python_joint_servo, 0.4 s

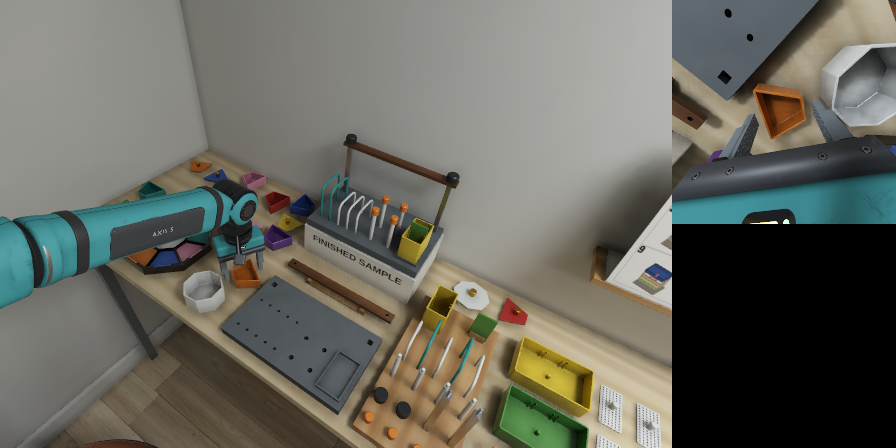R joints 25 3 109 0 68 -60, 607 -249 43, 0 0 -100, -58 82 0, 76. Base. Camera 45 -512 764, 73 5 -68, 13 -99 7
arm.servo_j([0.429, 0.046, 1.908, 0.005, 1.185, -1.046])
arm.gripper.move(0.076)
base.move(0.000, 0.000, 0.000)

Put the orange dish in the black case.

arm.servo_j([0.430, 0.052, 1.924, 0.005, 1.163, -1.047])
